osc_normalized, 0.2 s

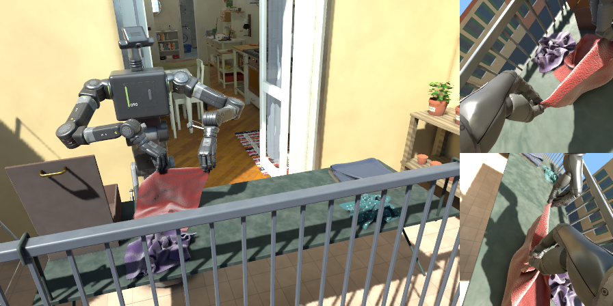R 451 47 954, 0 -1 -100, 37 93 -1, 1, tips 14 38 125, 17 53 126, 4 55 124, -13 48 121, -28 49 109. L 524 242 956, 0 0 -100, -88 47 0, 0, tips 14 -37 125, 18 -53 126, 4 -52 126, -12 -47 122, -27 -49 109. Base. Camera 1814 49 1623, -88 21 -42, 25 97 -4

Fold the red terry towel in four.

[0.076, -0.104, 0.177, 0.002, 0.000, 0.033, 1.00, 0.000, 0.000, 0.000, 0.000, 0.000, 0.000, 0.000, 0.000, 0.000, 0.000, 0.000, 0.000, 0.000, 0.000, 0.000, -0.049, -0.062, 0.180, -0.001, -0.002, -0.008, 1.00, 0.000, 0.000, 0.000, 0.000, 0.000, 0.000, 0.000, 0.000, 0.000, 0.000, 0.000, 0.000, 0.000, 0.000, 0.000, 0.000, 0.000, 0.000]
